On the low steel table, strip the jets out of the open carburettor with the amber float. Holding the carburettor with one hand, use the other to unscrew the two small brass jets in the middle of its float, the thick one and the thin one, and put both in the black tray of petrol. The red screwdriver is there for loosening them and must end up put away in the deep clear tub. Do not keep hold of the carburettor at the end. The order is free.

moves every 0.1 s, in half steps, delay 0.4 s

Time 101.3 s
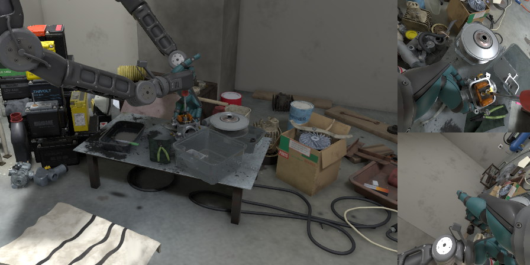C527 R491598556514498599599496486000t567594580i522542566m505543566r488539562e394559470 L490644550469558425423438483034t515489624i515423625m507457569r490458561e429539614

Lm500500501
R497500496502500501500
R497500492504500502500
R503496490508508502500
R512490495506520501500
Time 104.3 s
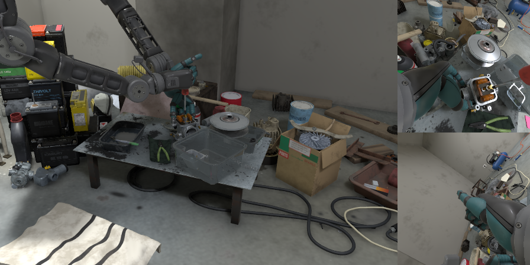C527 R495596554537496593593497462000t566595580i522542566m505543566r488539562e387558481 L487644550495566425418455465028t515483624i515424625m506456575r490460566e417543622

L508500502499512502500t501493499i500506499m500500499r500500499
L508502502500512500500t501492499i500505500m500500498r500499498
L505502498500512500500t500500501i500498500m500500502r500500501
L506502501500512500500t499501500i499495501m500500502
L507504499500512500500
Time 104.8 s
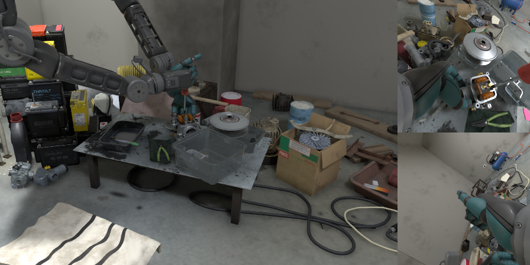C527 R495596554537496593593497462000t566595580i522542566m505543566r488539562e387558481 L488644550487566426415454475021t515479624i515430625m506457573r490460565e427537621

L508502502502512501500
L507502504502512501500
L505502507502510501500
L502500505502508501500
Lt498498500
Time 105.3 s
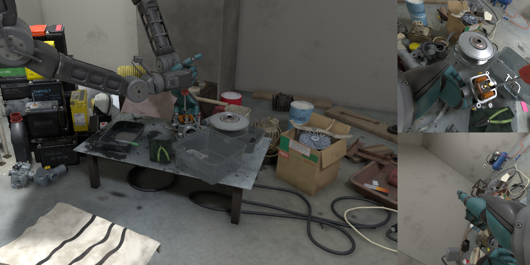C527 R495596554537496593593497462000t566595580i522542566m505543566r488539562e387558481 L490645550479566428412455484024t516481624i515427625m506457574r490460566e442527613

hold
hold
Lt498498500
hold
Lt498499500
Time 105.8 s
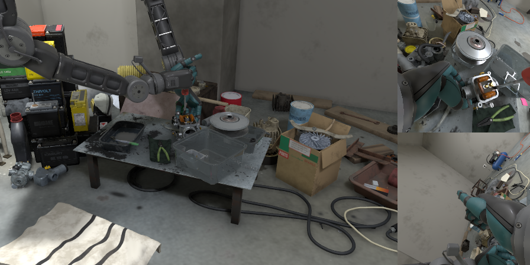C527 R495596554537496593593497462000t566595580i522542566m505543566r488539562e387558481 L491644551475566429412454489023t515480624i515427625m506457574r490460566e446524608

L499502502
Lt498500500
hold
hold
Lt498501500
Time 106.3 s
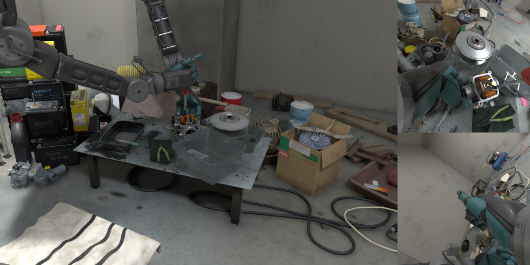C527 R495596554537496593593497462000t566595580i522542566m505543566r488539562e387558481 L491644551475566429412454489021t515478624i515427625m506457574r490460566e446524608

Lt497504500i500497500
R501500498 Lt497505500
R504500496
R505500494 Lt498503500
R505502494
R504502496 L500502496
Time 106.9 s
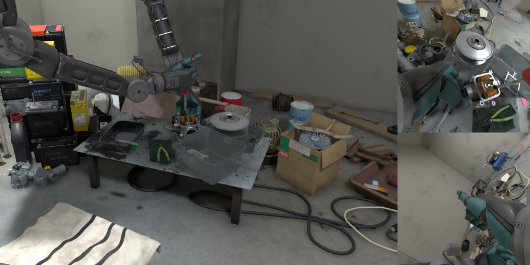C527 R495596554537496593593497462000t566595580i522542566m505543566r488539562e387558481 L491644551475566429412454489024t515480625i515426625m506457574r490460566e446524608

R504502496 L502502492e494508504
R505500494 L501502489e492510503
R505500494 L501502489t500499499e494508499
R507500495 L502502487e496506496
R507502495 L504502488t501498499e497506496
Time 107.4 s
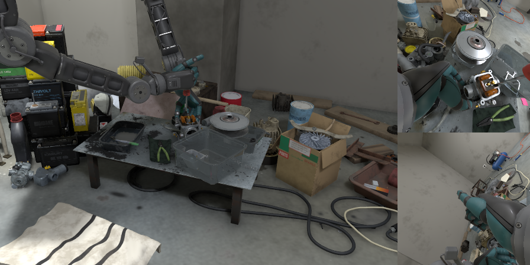C527 R496596553537496593593497463000t566595580i522542566m505543566r488539562e388558480 L491645550475566430412454489028t514484625i515424625m506457574r490460566e445524608

R504500496 Lt501498500e499502497
Lt501497500
hold
Lt500496500
Lt500496500
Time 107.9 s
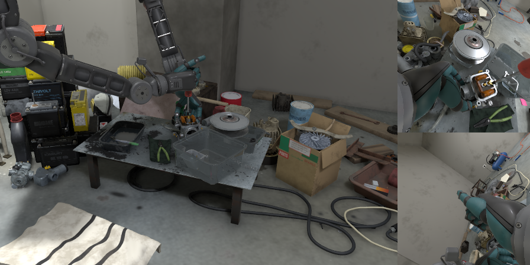C527 R498596551537496593593497462000t566595580i522542566m505543566r488539562e389558479 L491645548474566430412454489029t514485624i515424625m506457574r490460566e445526607

hold
L503500499
R502500501 L503498499t500496500
R503500504 L503496499
L502496501
R503500504 L504496502
Lt500500501
